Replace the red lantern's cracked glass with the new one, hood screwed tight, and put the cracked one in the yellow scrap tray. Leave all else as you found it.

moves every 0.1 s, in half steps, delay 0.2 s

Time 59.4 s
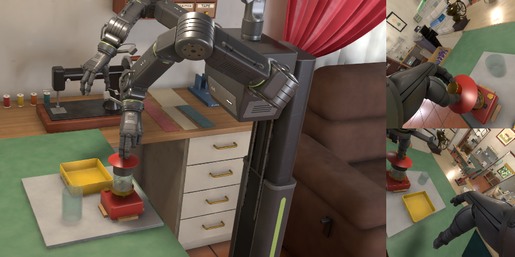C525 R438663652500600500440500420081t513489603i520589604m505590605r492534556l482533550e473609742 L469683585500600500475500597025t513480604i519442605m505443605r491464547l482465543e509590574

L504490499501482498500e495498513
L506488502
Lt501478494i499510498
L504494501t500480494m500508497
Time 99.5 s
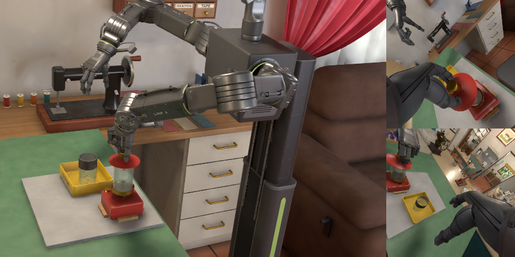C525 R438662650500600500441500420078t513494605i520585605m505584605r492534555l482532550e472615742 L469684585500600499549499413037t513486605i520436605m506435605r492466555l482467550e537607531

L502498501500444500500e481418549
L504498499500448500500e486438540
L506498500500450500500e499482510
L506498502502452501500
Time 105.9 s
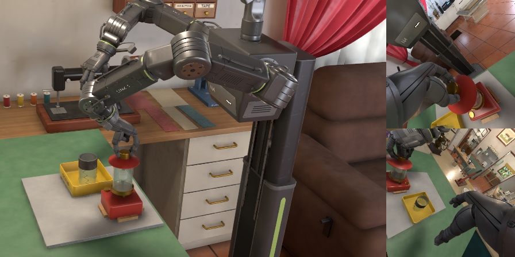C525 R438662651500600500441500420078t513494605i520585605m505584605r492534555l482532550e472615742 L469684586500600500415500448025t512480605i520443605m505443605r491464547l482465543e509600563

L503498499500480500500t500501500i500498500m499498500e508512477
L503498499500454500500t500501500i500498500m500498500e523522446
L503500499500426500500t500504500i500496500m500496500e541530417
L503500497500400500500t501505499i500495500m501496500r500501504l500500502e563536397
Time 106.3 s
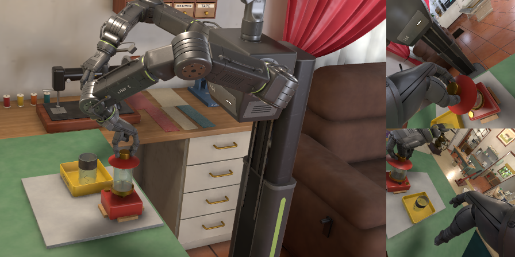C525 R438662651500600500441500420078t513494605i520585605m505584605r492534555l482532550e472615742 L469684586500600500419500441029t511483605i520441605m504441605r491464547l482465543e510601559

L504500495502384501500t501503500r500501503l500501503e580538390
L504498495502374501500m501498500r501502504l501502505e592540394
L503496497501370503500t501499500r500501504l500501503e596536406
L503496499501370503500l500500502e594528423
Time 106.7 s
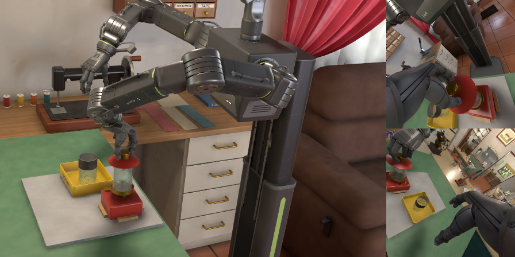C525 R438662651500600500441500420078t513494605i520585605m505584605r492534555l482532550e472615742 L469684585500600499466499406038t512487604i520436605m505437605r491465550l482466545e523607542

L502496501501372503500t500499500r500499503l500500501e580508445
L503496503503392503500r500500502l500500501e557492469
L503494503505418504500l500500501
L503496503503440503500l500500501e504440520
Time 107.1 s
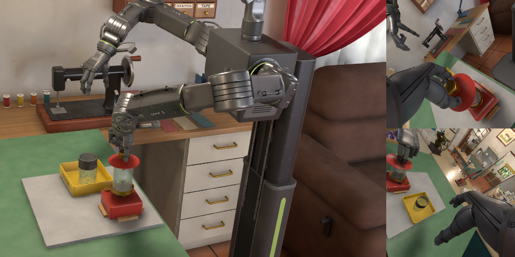C525 R438662650500600500441500420078t513494605i520585605m505584605r492534555l482532550e472614742 L469684585501600498541498409037t513486604i520436605m505436605r492466554l482466548e537608531

L501498503502448501500
L502500501500448500500e477412554
L504498501500450500500e484442539
L506498502500452500500e501490504
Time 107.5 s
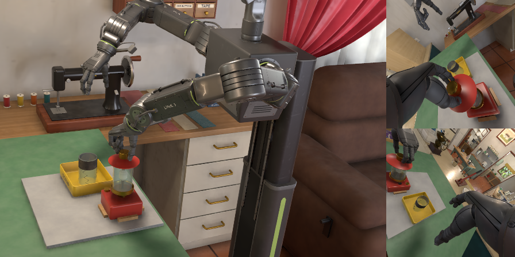C525 R438662650500600500441500420078t513494605i520585605m505584605r492534555l482532550e472615742 L469684585500600500573500431037t512486605i520436605m505436605r492466555l482467549e536596536

L506498502500452500500
L503500499500450500500e519564456
L499498496499450502500
L501498496499436502500
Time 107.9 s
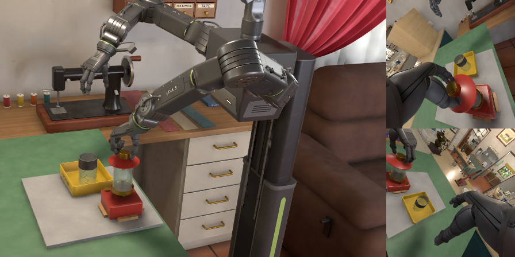C525 R438662651500600500441500420078t513494605i520585605m505584605r492534555l482532550e472615742 L470684585501600500589499455037t512486605i520436605m505436605r492466555l482467549e538598535

L502498501499412502500e477538498
L501498503499388502500
L501498503499376502500e426514542
L501498503499372502500e411484567
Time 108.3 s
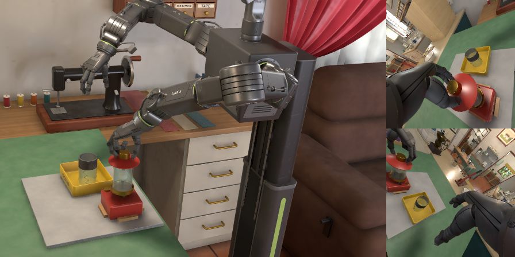C525 R438662650500600500441500420078t513494605i520585605m505584605r492534555l482532550e472615742 L470684585501600500600499496037t512486605i520436605m505436605r492466555l482467549e535606533

L503500503500372500500e403448602
L503500503498372499500e406420632
L504498501498370499500e418418645
L504496499496370499500e433436640
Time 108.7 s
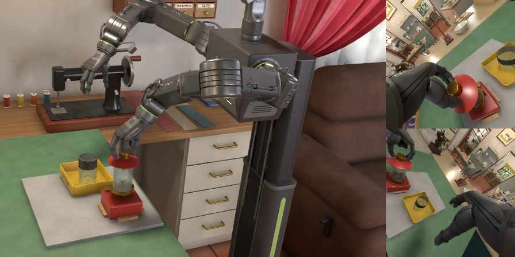C525 R438662650500600500441500420078t513494605i520585605m505584605r492534555l482532550e472615742 L470684585500600501575499566037t512486605i520436605m505436605r492466555l482467549e520600547

L504496499498370499500e448458626
L504498499498372499500e457478612
L502498501500372500500e463498589
L501496503500394500500e473508560
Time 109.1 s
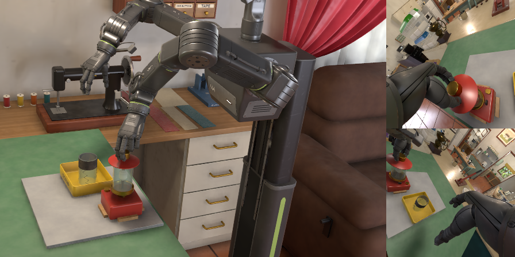C525 R438662651500600500441500420078t513494605i520585605m505584605r492534555l482532550e472615742 L470684585500600500508500600037t512486605i520436605m505436605r492466555l482467549e510591569

L501498503501434498500
hold
L503498499
hold
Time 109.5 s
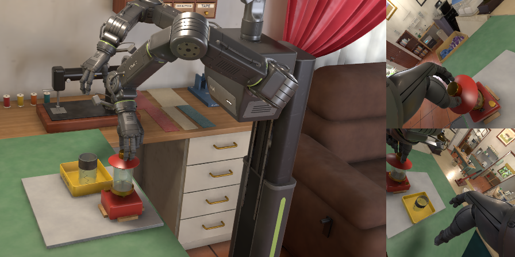C525 R438662651500600500441500420078t513494605i520585605m505584605r492534555l482532550e472615742 L470684585500600500453500588037t512486605i520436605m505436605r492466555l482467549e507592576

hold
L502498501499502502500t500495500i500505500m500505500l501501501
L502498501499504502500
L503498499500508500500t500495500i500505500
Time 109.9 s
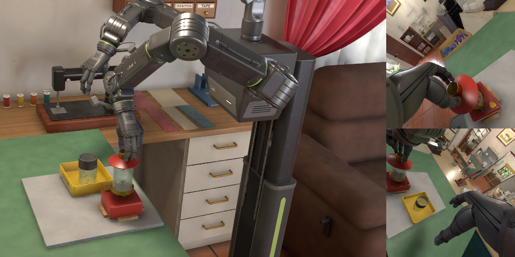C525 R438662651500600500441500420078t513494605i520585605m505584605r492534555l482532550e472615742 L470684585501600500452500588037t512486605i520436605m505436605r492466555l482467549e507592576

L503498499500512500500t500496500i500505500m500504500
L503498497500520500500t501493498i500504499m500503499
L503500499500534500500t502475492i499512497m499511496r500499498l500500498
L503500499500562500500t505461481i497519493m499518492r500500497
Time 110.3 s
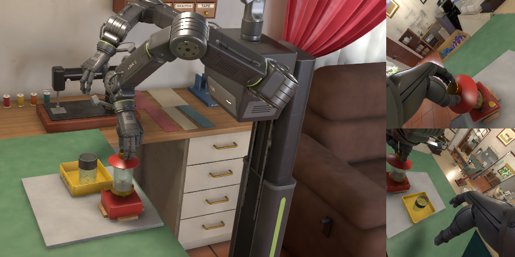C525 R438662651500600500441500420078t513494605i520585605m505584605r492534555l482532550e472615742 L469683586500600500457500590028t513481605i520441606m505441605r492466555l482467550e507591576

L503500497500592500500t504460480i497520493m499518492l501500498
L505498498500616500500t504461481i497521493m500519492r500500498l501500498e531478454
L506500496500628500500t503464483i498520493m500518492r500500498e540500410
L503500497502634501500t502468487i499517495m501515494r500500498l500500498e549522377
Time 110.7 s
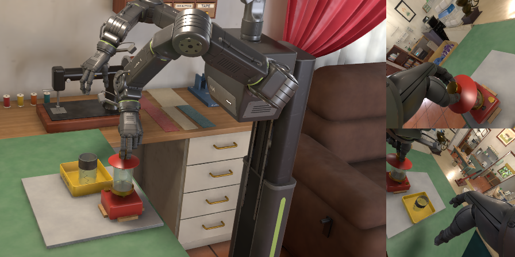C525 R438662651500600500441500420078t513494605i520585605m505584605r492534555l482532550e472615742 L469684586500600499495501600024t514479604i519442605m504443604r492466553l482467548e511587574

L503500497502636501500t501474490i499514496m500512495r500500498l500500498e561536365
L503500499502638501500t500479493i499510497m501509497r500500498e576560353
L503500499502638501500t499484496i499507498m500506498r500500498l500499498e593586348
L503500499500638500500t498488497i499506498m501505498r500499498e605604354
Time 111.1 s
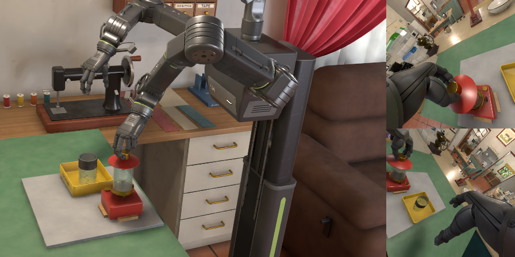C525 R438662651500600500441500420078t513494605i520585605m505584605r492534555l482532550e472615742 L470684585501600500569500573024t514479604i520442605m505443605r492466550l482467546e520592552

L503500497499636502500t499490498i499506499m501505499e603596385
L503500497501628503500l500499499e586566424
L503500497502620501500t501485496i499508498m500507498r500499499
L503500497502610501500t501479493i498511497m499511496e521488495
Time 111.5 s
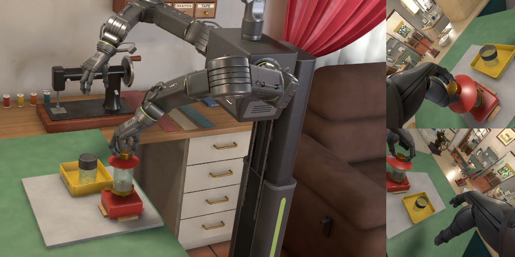C525 R438662650500600500441500420078t513494605i520585605m505584605r492534555l482532550e472614742 L469684585501600499600499499026t512480604i520442605m506442605r492466548l482466544e537607532

L499500497502598501500t501480494i498512497l500499499e509510493
L497500497503588503500t501478493i498513497m500512496r499499499e507562481
L499500497504592501500t502476491i498514496m500513495e499596478
L501500496503608499500t501476492i498512497m500510496
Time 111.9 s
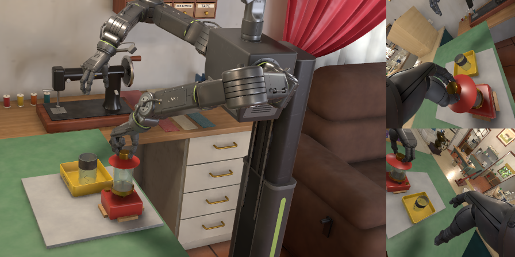C525 R438662651500600500441500420078t513494605i520585605m505584605r492534555l482532550e472615742 L469684585501600498579498439025t513479604i520442605m505443605r492465548l482465543e540609529

L503500499503624499500t500479493i498511497
L502500501503634499500t499481494i498510497m500509497
L501500503504638499500t499483495i499510497m500508497e413540550
L503500503503640499500t499484495e400500569
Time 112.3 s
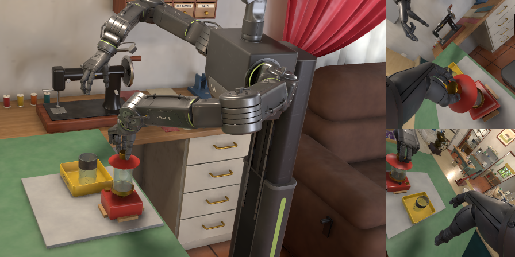C525 R438662651500600500440500420078t513494605i520585605m505584605r492534555l482532550e472615742 L469684585500600498526498403024t513479604i520442605m505442605r491464547l482465543e535624530

L505500504503636497500e392436594
L504502506501626498500t499483495m501509497e390376629
L505500504501614498500t501477493i498510497m501510497e395342675
L503498499497582501500t502468488i498513496m500512496e424374658
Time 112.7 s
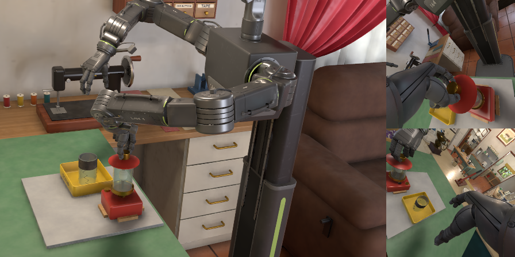C525 R438662650500600500441500420078t513494605i520585605m505584605r492534555l482532550e472614742 L469684586500600501447500416025t512480604i520443605m505443604r491464547l482465543e518616543

Lt503466487
hold
Lt502470488
Lt501473491i498511497m500511496
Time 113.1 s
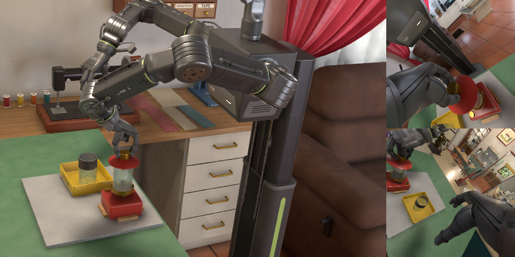C525 R438662651500600500441500420078t513494605i520585605m505584605r492534555l482532550e472614742 L469684586499600500415500447024t512480604i520444605m505444605r491464547l482465543e509600563

Lt501479494i498509498m500508497
Lt501485496i499506499m500506498
Lt500494499i500503499m500502499
L502498501500496500500t500500499i500500499m500499500
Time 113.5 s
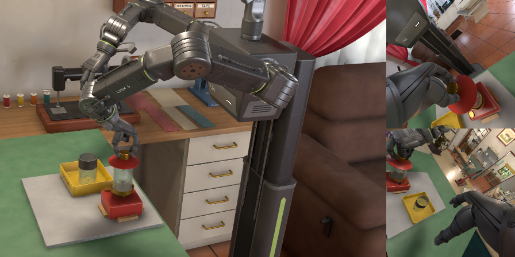C525 R438662651500600500441500420078t513494605i520585605m505584605r492534555l482532550e472614742 L469684585500600500415500447025t512480604i520443605m505443605r491464547l482465543e509600563

L502498501500488500500t500501500i500499500
L501498498500478500500t500501500i500498500m500498500e508514475
L503498499500452500500t500501500i500498500m500498500e523524445
L503500497500424500500t500505500i500495500m500495500r500500501l500500501e545532414
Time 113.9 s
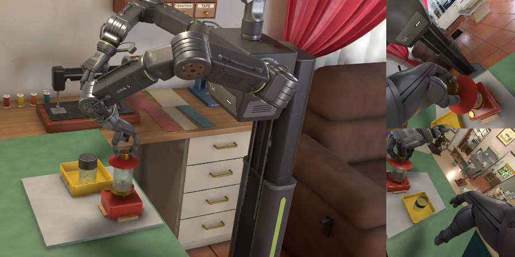C525 R438662651500600500441500420078t513494605i520585605m505584605r492534555l482532550e472614742 L469684586500600500417500444028t512482604i521441605m505442605r491464547l482465543e509600562

L503500497502396501500t501504500i500495500r500500503l500501503e566536394
L504500495502382501500t501503500r500501503l500501502e583540389
L503498497502374501500t501500500i499499500r500502505l501502504e593540395
L503496497502372501500m500499500r500501503l500501502e595536408
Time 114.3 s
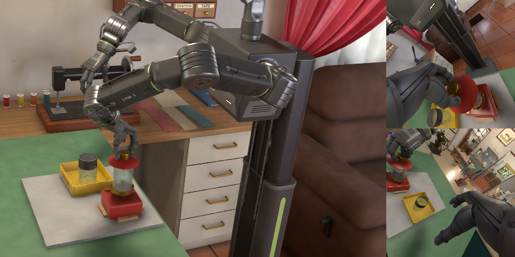C525 R438662651500600500441500420078t513494605i520585605m505584605r492534555l482532550e472615742 L469684586500600499451499413037t512486604i521437605m505437605r491464549l481465544e519605546

L503496499501370503500r500500503e591524426
L503496499501374503500r500500503l500500501e580504447
L503496503503394503500r500500502l501500501e554486472
L503496503503420503500r500500502
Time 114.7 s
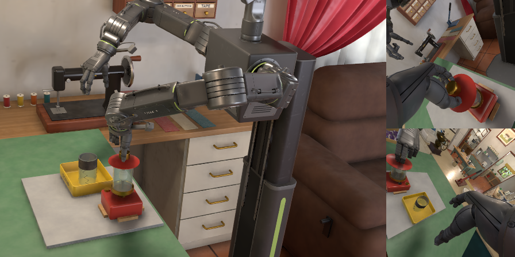C525 R438662650500600500441500420078t513494605i520585605m505584605r492534555l482532550e472614742 L469684585501600498525498403037t513486604i520436605m505436605r491466553l481467547e535609532

L502498505503440503500l501500501
L501498503502448501500l500500501
L502498501500450500500l500500501e478420552
L504498499501450498500l500500501e484444539
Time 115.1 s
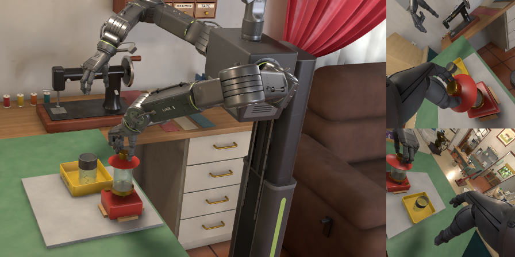C525 R438662650500600500441500420078t513494605i520585605m505584605r492534555l482532550e472614742 L469684585500600500568500426037t513486604i520436605m505436605r491466555l482467548e537600534

L508500503501452498500e501492504
L506498502500452500500e515542469
L503498499499450502500e519568456
L499498496499450502500l500500501e516572459
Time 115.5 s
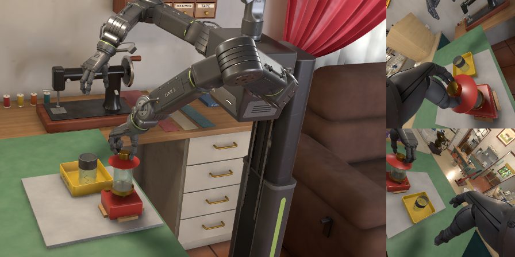C525 R438662651500600500441500420078t513494605i520585605m505584605r492534555l482532550e472615742 L470684586501600500586499449037t513486604i520436605m505436605r491466555l482467549e537596536

L501500498499434502500e501572473
L502500501499408502500
L502498501499386502500
L501496503499374502500e422504547
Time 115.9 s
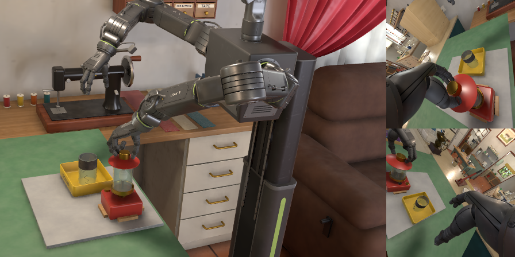C525 R438662650500600500441500420078t513494605i520585605m505584605r492534555l482532550e472615742 L470684585501600500598499481037t513486604i520436605m505436605r491466555l482467550e538608531

L503498503499372502500e404460581
L503498503498372499500e396424618
L503500503498372499500e405406641
L502498501496372499500e418412652
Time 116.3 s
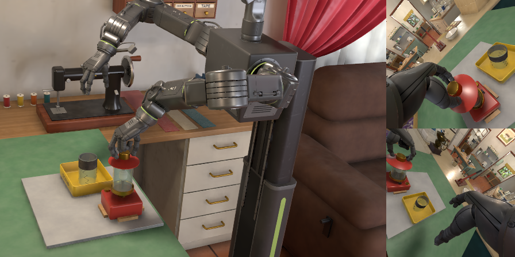C525 R438662650500600500441500420078t513494605i520585605m505584605r492534555l482532550e472614742 L470684585500600501585499552037t513486604i520436605m505436605r491466555l482467550e524604542

L503496499496370499500e435434645
L503496499498370499500e449458628
L504496499498370499500e460478611
L502498501500372500500e465500583
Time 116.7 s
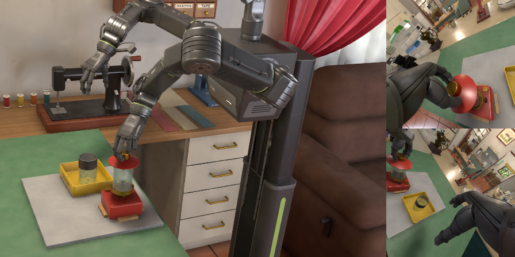C525 R438662651500600500441500420078t513494605i520585605m505584605r492534555l482532550e472615742 L470684585500600500525499597037t513486604i520436605m505436605r491466555l482467550e512592565

L501496503500398500500
L501498503500440500500
hold
hold
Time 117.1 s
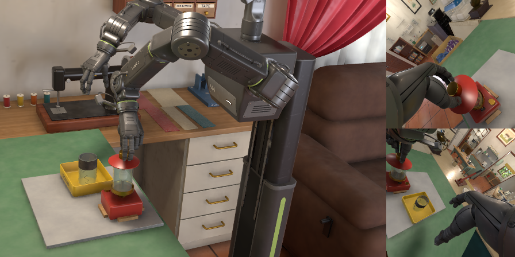C525 R438662651500600500441500420078t513494605i520585605m505584605r492534555l482532550e472614742 L469684586500600500457500590037t513486604i520436605m505436605r491466555l482467550e507592576

hold
L503498499
Lt500495500i500504500m500505500
L503498497500504500500
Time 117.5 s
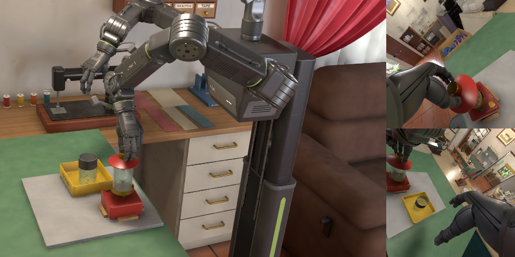C525 R438662651500600500441500420078t513494605i520585605m505584605r492534555l482532550e472614742 L470684586500600500453500588037t513486604i520436605m505436605r491466555l482467550e507592576

L503500497500506500500t500495500i500504500m500505500
L503500497500512500500t500496500i500504500m500505500
L503500499500520500500t500501500i500504500
L504498499500534500500t500492499i500503500m500503499e507486504
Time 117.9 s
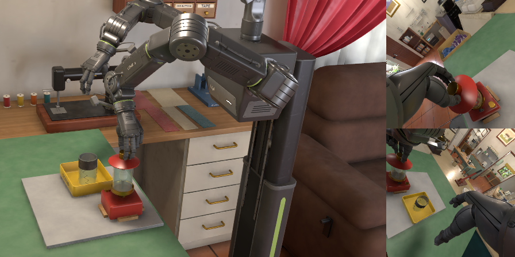C525 R438662651500600500441500420078t513494605i520585605m505584605r492534555l482532550e472614742 L469684585500600500455500589029t513482604i520440605m505441605r491466555l482467550e507592576

L503498499500562500500t502474491i499511497m500511495r500500498l501500498
L503500499500592500500t505460480i498518493m499518491e523472483
L503500497500616500500t505460480i498519493r500500498e532480452
L503500497500628500500t504462482i498520493m500519492r500500498l501500498e540500410
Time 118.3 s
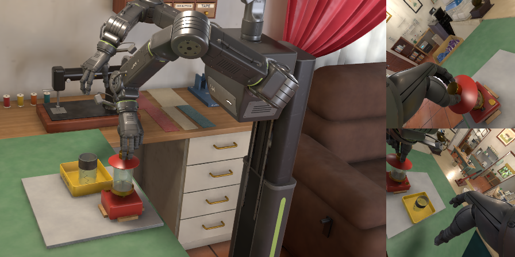C525 R438662651500600500441500420078t513494605i520585605m505584605r492534555l482532550e472615742 L469684585500600500479500598025t513480604i520442605m505443605r491466554l482467549e509588575

L504498495502634501500t503465484i498519494m501518493r500500498e549522382
L503498497502636501500t502470487i498516495m501515494r500500498l500500498e561536367
L503500499502638501500t501475491i497512497m500512496r500500498l500500498e576560355
L502500501502638501500t500481494i497509498m500509497r500500498e592584350
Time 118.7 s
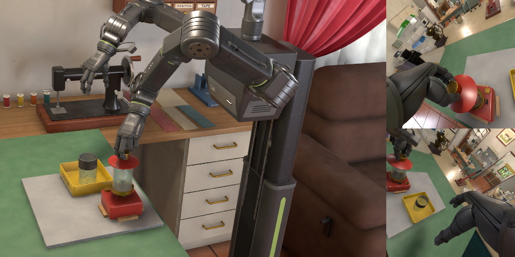C525 R438662651500600499441500420078t513494605i520585605m505584605r492534555l482532550e472614742 L470684585501600500553500585023t513479604i521443605m505443605r491466552l483467547e517590558

L502500501502636501500t500486497i498506499m500506498r500500498l500500498e605604356
L503500497501634503500t500490498i499505499m500505498r500499498e606594384
L503500497501628503500t500492498i499504499m500504498r500499498l500499498e582564427
L505502498502620501500m500505499r500499498
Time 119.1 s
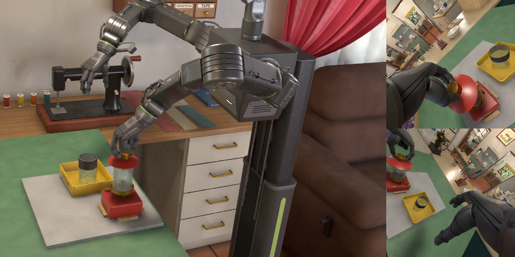C525 R438662650500600500441500420078t513494605i520585605m505584605r492534555l482532550e472615742 L469684586502600500598498519025t513479604i520442605m505442605r492466550l482467545e533604534

L503500499502610501500t500490497i499507498m500506498e522488493
L498500499501596503500t500483495i499511497m500510497r500499499l500499500e509510493
L496500499503588503500t501474490i498516495m500515494e504562482
L499500497502592501500t503467486i498519494m500518493e499596478
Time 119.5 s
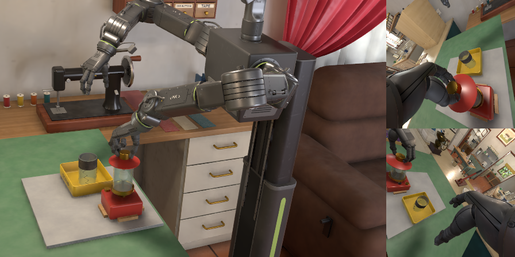C525 R438662651500600500441500420078t513494605i520585605m505584605r492534555l482532550e472615742 L470684585501600498586498450025t513479604i520441605m505442605r492465548l482466543e540606530

L503498499503608499500i498517495
L503500499503624499500m499516494
L504500501503634497500t502471488i497515495m499515494l500500499e429564533
Re499496497 L503500503503638499500t501476491i497513496m499512495e412536552
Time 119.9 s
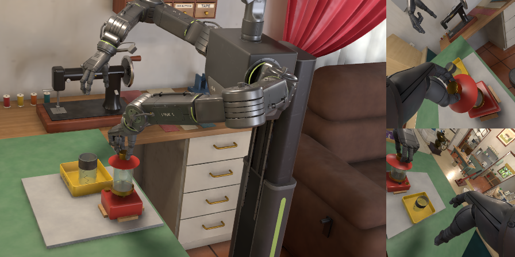C525 R438662651500600500441500420078t513494605i520585605m505584605r492534555l482532550e472614742 L469684585500600498544498410024t513479604i521442605m506443605r492464547l482465543e538621528

L503500503503640499500t500481494i498511497m500510496e399494571
L504500506503636499500t500484495i499509498m500509497e392440594
L506500506501626498500t500485496e390378629
L507500505498614499500t500485496i499508498m501507498e394346673
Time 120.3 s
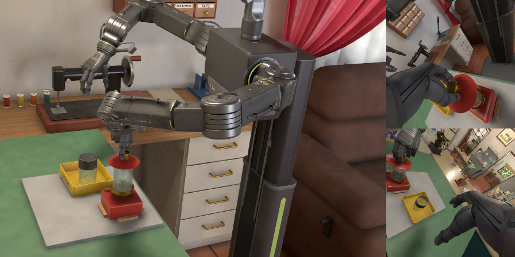C525 R438663651500600500440500420078t513494605i520585605m505584605r492534555l482532550e472614742 L469684585499600500464500407024t513479604i520441605m504443605r492464547l481465543e522622538

L503498499496582501500e424374658
L501496496t501477493i499507498m500506498
Lt502472491i499509498m500508497
Lt502472490i498511497m500510496
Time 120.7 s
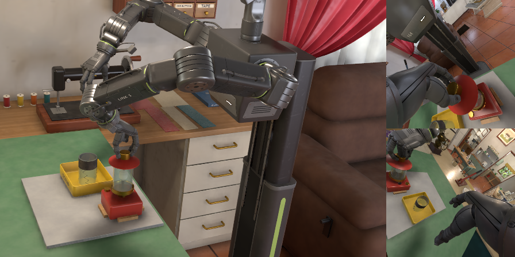C525 R438662651500600500441500420078t513494605i520585605m505584605r492534555l482532550e472614742 L469684586500600501416500445025t513481604i520443605m505444605r492464547l481465542e509601562

Lt501473491
Lt501475492i498511497
Lt501482495i499506498m500507497
Lt499498501i500491500m500496499r500502505l501501502
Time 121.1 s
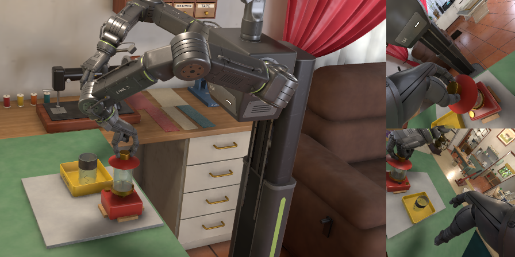C525 R438662650500600500441500420078t513494605i520585605m505584605r492534555l482532550e472614742 L469684586500600500415500448024t512480604i520443605m505443605r492464547l481465542e508600563

Lt499524500i502464494m500473498r499496531l502504516
Lt501546489i501457490m500454491r496463549l500488540
Lt501547485i498462488m498454488r495429537l494451541
Lt499530486i496480491m498472489r498431514l490428514
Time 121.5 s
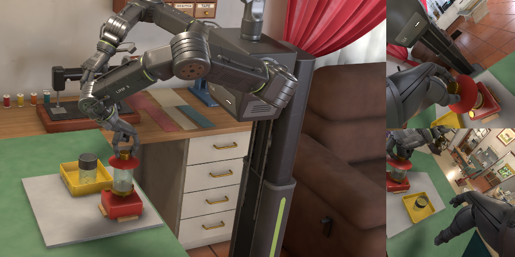C525 R438662651500600500441500420078t513494605i520585605m505584605r492534555l482532550e472614742 L469684586500600500415500447052t512490606i521422604m506429605r493467565l483469551e508600563

Lt500514490i497488493r501459494l491439489
L503500499m499495496r503487494l497469481
Lt501502498i500498498m500499499r501494497l501494495
L503502499500498500500t500493505i500509506m500506505r501505505l503508508
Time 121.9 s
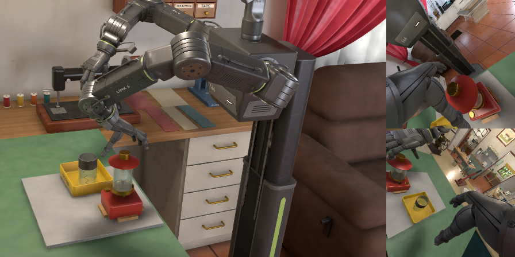C525 R438662651500600500441500420078t513494605i520585605m505584605r492534555l482532550e472614742 L469684586500600500415500447081t512530591i518392592m504392593r488396592l473400576e508600563

L503504499500492500500t500488509i500513510m500511509r500510508
L503506499500476500500i500512509m500511509l501504504e508514477
L503506497500456500500t500492505i500505503m500505503l501504503e520520454
L503508497502426501500i500504502m500504503e539528423
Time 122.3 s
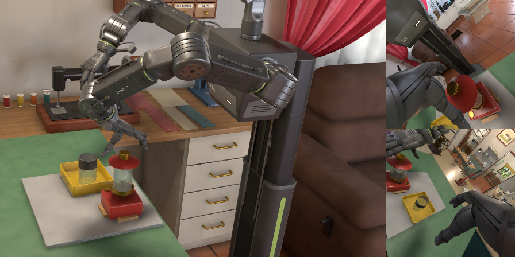C525 R438662651500600500441500420078t513494605i520585605m505584605r492534555l482532550e472614742 L469685586500600500416500445081t513523596i518399598m504398598r490400597l476404580e509601562

L506508496502398501500t500499501i500505502m500502500e562532399
L505508498502376501500t500490504i500512505m500507502e582538386
L505506498502366501500t500503498i500500501m500501500e595538389
L504504499502364501500t500498500i500498499e596530406
